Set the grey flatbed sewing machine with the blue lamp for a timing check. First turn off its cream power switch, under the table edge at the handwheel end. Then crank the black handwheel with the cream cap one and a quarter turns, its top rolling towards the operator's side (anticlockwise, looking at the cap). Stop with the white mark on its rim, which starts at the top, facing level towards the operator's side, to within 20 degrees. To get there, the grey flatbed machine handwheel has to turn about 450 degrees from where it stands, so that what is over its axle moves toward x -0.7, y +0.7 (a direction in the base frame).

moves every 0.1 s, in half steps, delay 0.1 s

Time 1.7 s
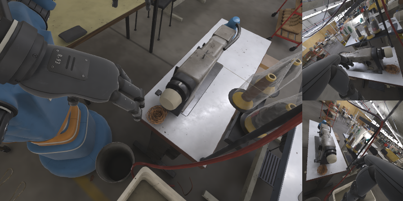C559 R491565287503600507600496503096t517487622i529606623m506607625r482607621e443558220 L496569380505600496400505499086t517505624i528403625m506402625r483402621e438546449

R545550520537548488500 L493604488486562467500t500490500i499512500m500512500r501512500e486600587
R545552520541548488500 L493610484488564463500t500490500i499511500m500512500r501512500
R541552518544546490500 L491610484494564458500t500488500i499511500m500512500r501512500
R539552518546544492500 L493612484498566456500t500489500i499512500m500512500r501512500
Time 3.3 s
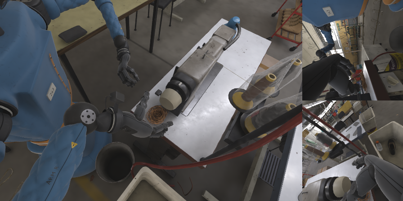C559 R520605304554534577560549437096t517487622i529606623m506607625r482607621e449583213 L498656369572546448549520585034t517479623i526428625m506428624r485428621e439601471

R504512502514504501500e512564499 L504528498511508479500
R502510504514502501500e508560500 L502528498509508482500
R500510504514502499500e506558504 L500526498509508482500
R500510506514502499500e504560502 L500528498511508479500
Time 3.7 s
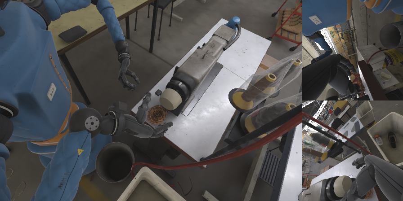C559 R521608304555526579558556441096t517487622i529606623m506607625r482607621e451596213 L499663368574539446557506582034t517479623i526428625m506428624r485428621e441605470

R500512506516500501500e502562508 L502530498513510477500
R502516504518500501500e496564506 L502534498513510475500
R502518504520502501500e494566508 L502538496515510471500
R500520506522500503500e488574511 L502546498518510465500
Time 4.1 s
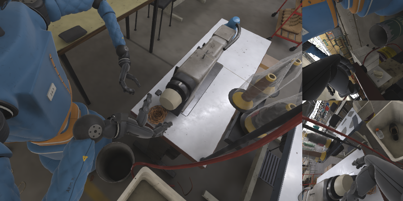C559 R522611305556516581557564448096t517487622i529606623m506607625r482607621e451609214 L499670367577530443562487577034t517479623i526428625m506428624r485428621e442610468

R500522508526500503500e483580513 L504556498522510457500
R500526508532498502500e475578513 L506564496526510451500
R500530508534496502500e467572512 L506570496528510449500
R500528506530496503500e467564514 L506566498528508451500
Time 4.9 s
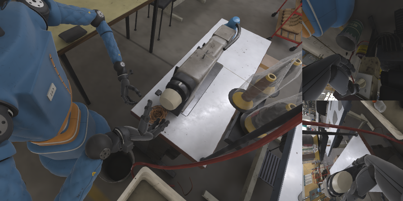C559 R523621308553486584555581479096t517487622i529606623m506607625r482607621e440636218 L502693366579500439544430556034t517479623i526428625m506428624r485428621e438633462

R498498500
hold
hold
hold
R496494502 L498494500
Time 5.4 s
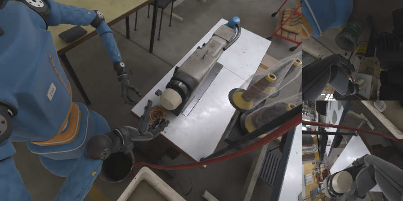C559 R523621308553486584555581479096t517487622i529606623m506607625r482607621e439637219 L502693366579500439543429556034t517479623i526428625m506428624r485428621e437634462

R494494502
L498496500
hold
hold
R500496500498500498500e502510506 L512496491t500499500i500501500m500501500r500501500
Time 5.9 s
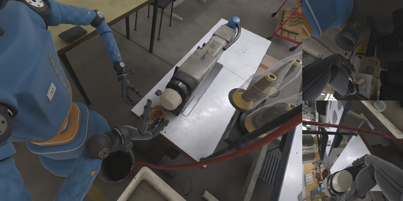C559 R522620308553486584555581479096t517487622i529606623m506607625r482607621e439637219 L502693366579500439543429556034t517479623i526428625m506428624r485428621e437634462

R502496500496500496500e505516512 L525496483t500495500i500505500m500505500r500505500
R502498500496500494500e501518512 L529498479
R498498500494500490500e497518512 L523498481t500496500i500505500m500505500r500505500
R496496500494500490500e497518512 L517496487t500496500i500505500m500505500r500505500
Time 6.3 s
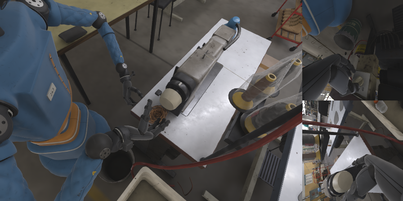C559 R523620308552486584557579477096t517487622i529606623m506607625r482607621e440640220 L507693362579500439543430556027t517475623i525431625m506432624r485431621e441634458

R496496500494500490500e499518512 L510498492i500505500m500505500r500505500
R498496500494500490500e499518512 L506498496t500496500i500505500m500505500r500505500
R498498500494500490500e497518512 Lt500496500i500505500m500505500r500505500
R498498500494500490500e497518514 Lt500496500i500505500m500505500r500505500
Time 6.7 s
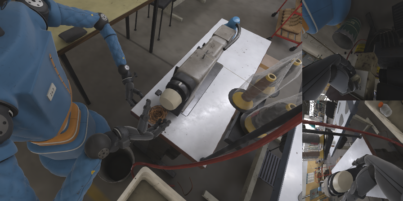C559 R523620308551487585563573473096t517487622i529606623m506607625r482607621e438643222 L510693360579500439543429556017t517471623i525437625m506438624r486437621e444634456

R498496502494500492500 Lt500496500i500505500m500500499r500505500
R498496500494500492500e499516514 Lt500496500i500501500m500499500r500506500
R498496500494500490500 L500496500t500496500r500506500
R498498500492500490500e495518514 Lt500496500r500505500
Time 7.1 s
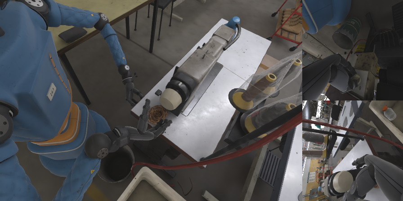C559 R523620308550488586568567469096t517487622i529606623m506607625r482607621e437647224 L510693360579500439544429556010t517467623i525440625m506439624r487443621e444634456

R498498502492500490500 L500496500498500500500t500496500
R498498502494500490500e497518514 L498498500483500513500t500495500
R498498500494500490500e495518514 L498498500465500528500t501494498i499506498m500503499r500498500
R498496500494500492500 L498498500448502541500t503480492i499514495m500507497
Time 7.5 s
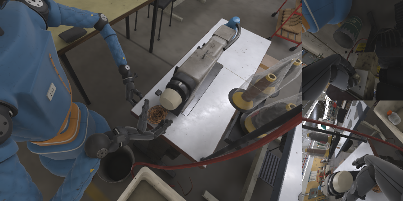C559 R523620308549490586572560466096t517487622i529606623m506607625r482607621e436650227 L510693360579500439546434560008t517463624i525439625m506438625r487448621e443635456

R498496500494500490500 L498498498434500549500t505468483i498520491m500512494
R498498500494500490500 L496498498428500553500t506465481i498520491m500513494
R496498500494500492500 L496498498427500556500i498520491m500514494r500501500
R496496500494500490500 L494496496427500556500
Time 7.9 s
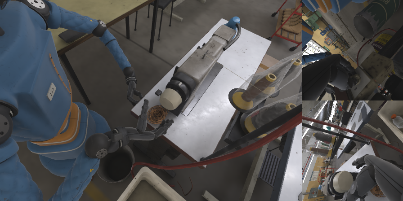C559 R523620308549491587576553463096t517487622i529606623m506607625r482607621e435651228 L510693360579500439561487578004t515461623i524442624m506439625r487446621e440643451

R496496500494500490500 L494496496427500556500
R498496500494500492500 L494496496430500551500
R498496500494500492500 L494494496438500547500
R498496500496500492500 L494494496450500536500
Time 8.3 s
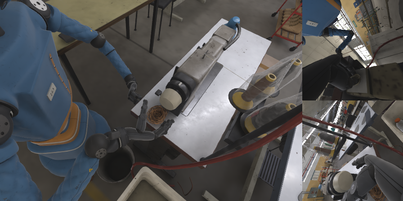C559 R523620308548492587579546460096t517487622i529606623m506607625r482607621e434651228 L510693360579500438552554567004t515461623i524443624m506439625r487447621e438654439

R496498500496500494500 L494494496463500526500e496518468
L494492498481500515500
L496492498494500504500t508465481m500513494
hold
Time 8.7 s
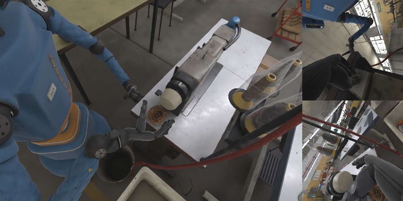C559 R523620308548493588581541459096t517487622i529606623m506607625r482607621e433652227 L510693360579500438537580548004t515462623i524443624m506439625r487447621e437659433

hold
R500496502 Lt507466483i498519492m500512495
R504496508 L494494498t503483494i499509497m500506498
R509498518 L490494500t500501500i500500499m500499500
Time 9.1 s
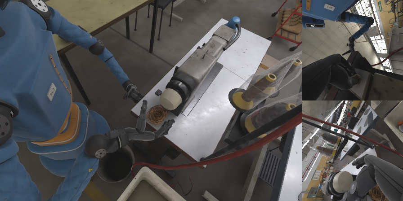C559 R523620308548493587581541459096t517487622i529606623m506607625r482607621e434652227 L510693360579500439537580548004t516462623i524443624m506440625r487447621e437659433

R515496525 L482494507i500499500r500499500
R519496531 L473494515t500500499i500498500m500498500r500498500
R522496535 L463496524t500500499i500497500m500497500r500497500
R524498533 L457498530t500501499i500496500m500496500r500496500
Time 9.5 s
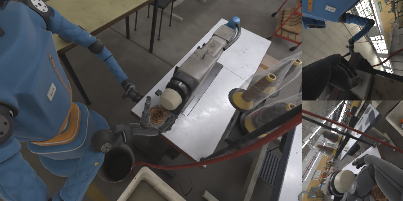C559 R526620313548493588581541459096t517487622i529606623m506607625r482607621e439654233 L507693362579500439537580547009t515465624i525442624m506439625r487446621e435659436

R521498531 L457498532500500500500t500510500i501491500m500491500r499489500
R519498527e527502529 L461496528t501511501i501490501m500492500r499490499
R515498521e521500521 L469496521m500495500r499491500
R511496516 L477498515m500499500r499493500
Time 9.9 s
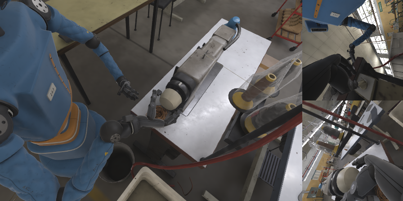C559 R532620320548493588581541459096t517487622i529606623m506607625r482607621e445656240 L498693368579500439537580548023t516472623i525434624m506430625r486437621e429658445

R504496508 L486498509i500499500m500501500
hold
hold
hold
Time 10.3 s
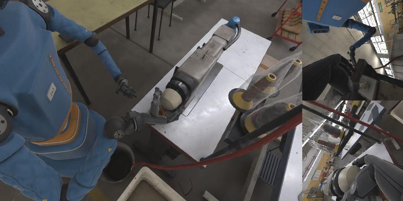C559 R534620322548493588581541459096t517487622i529606623m506607625r482607621e447656243 L496693371579500439537580548029t516476624i526430625m506430625r485430621e426657447

hold
hold
R498498498
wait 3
R500496502t500505501i499495501m500494500r500495500
R502496504t500511502i499489501m500489500r501489500
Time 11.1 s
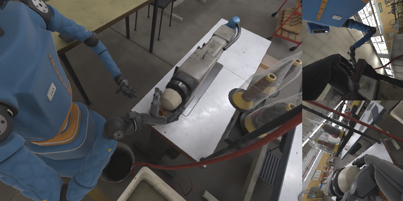C559 R534620322548493587581541459096t517487622i529606623m506607625r482607621e447656243 L496693371579500439537580547029t516476624i526430625m506430625r485430621e427657447

R500498504i499489501m500488500r501488500
R500498502t500512500i499488500m500488500r501489500
Rt500511500i499488500m500488500r501488500
R498496502498500496500t500510500i500501500m500494500r501490500
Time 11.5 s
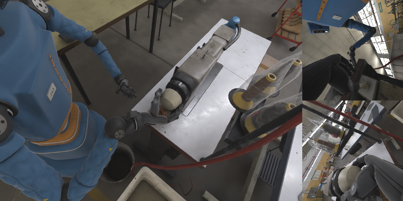C559 R534620323548493587581541459078t517499624i528593625m506594625r483594621e448656243 L496693371579500439537580547029t516476624i526430625m506430625r485430621e427657447

R496494502487500481500t500508501i500496501m500498500r500497500
R496494500472500461500t501523500i499487500m500494499
R498494500455500440500t502537496i498476499m500488499e485498481
R498494500442500425500t502538495i498476499m500487499
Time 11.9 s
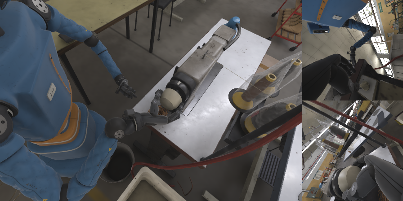C559 R534620323547496588586524455072t517504624i528592625m506593625r484587621e446657243 L496693371579500439537580547029t516476624i526430625m506430625r485430621e427657447

R498494500438500419500t503539494i498475498m500485499r500498500
R498494500438500419500t504539494
R498494500438500419500t505539494
R498494500436500419500
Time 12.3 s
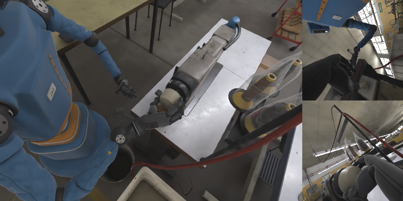C559 R534620323549508587578452460070t515505624i528590625m506592624r484586621e441658240 L496693371579500439537580547029t516476624i526430625m506430625r485430621e427657447

R498494500436500419500
R496494500438500419500
R496494502438500421500
R496494502438498421500
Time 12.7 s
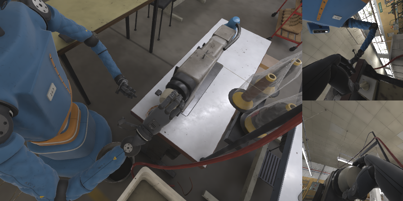C559 R534621323557516580531405498070t516504624i528590625m506591624r484585621e439664248 L496693371579500439537580548029t516476624i526430625m506430625r485430621e427657447

R496494500436498419500e537488518
R496494500436500419500
R496494502438500421500
R496494502438500421500
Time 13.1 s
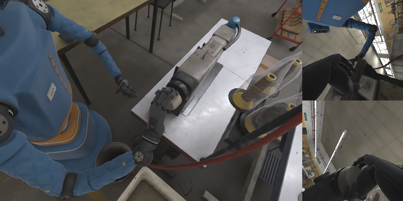C559 R534621323568515572472415544070t517504624i528590625m506591625r484585621e446662252 L496693371579500439537580548029t516476624i526430625m506430625r485430621e427657447

R496494502436500419500
R496496500436500419500
R496496500438500419500
R496496500438502419500
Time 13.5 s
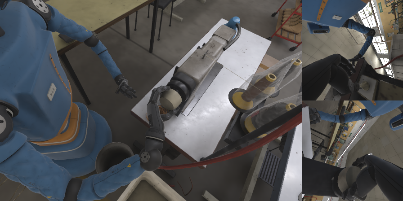C559 R534621323573504568435475572070t518504624i528590625m506591625r484585621e453654246 L496693371579500439537580547029t516476624i526430625m506430625r485430621e427657447

R496496500438502421500
R498496500436500421500e517466477
R498496500436500419500
R498496500438502419500
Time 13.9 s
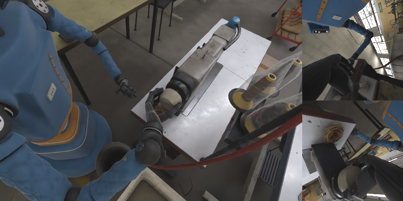C559 R534621323572492569443550565070t518505624i528591625m506591625r484585621e457646240 L496693371579500439537580548029t516476624i526430625m506430625r485430621e427657447

R498496500440500419500
R498496500438500419500
R498496500438500419500
R498496500438500419500
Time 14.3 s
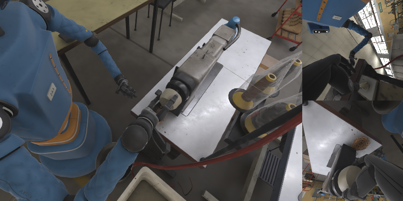C559 R534621323564484575492596528070t518505624i528591625m506592625r484585621e458640234 L496693371579500439537580547029t516476624i526430625m506430625r485430621e427657447

R498496500440500419500
R498496500440500419500
R498496500438500419500
R498494502442500423500e484522503
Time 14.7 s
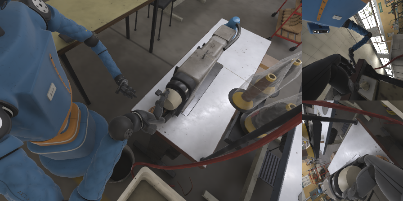C559 R534620323553486583551584482070t517505624i528591625m506592625r484585621e456639231 L496693371579500439537580547029t516476624i526430625m506430625r485430621e427657447

R496494504457498440500e470572541
R496494504472498461500e453622596
R498494504479500471500e442630631
R498496502481500471500e442602633
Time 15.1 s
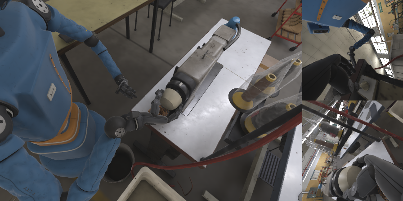C559 R534620323548493588581542459070t516506624i528591625m506593625r484585621e449653240 L496693370579500439537580548029t516476624i526430625m506430625r485430621e427657447

R498498502481500471500e453568608
R498498500474500463500e460544580
R498496500459498444500e462530548
R498496500447498428500e469516513
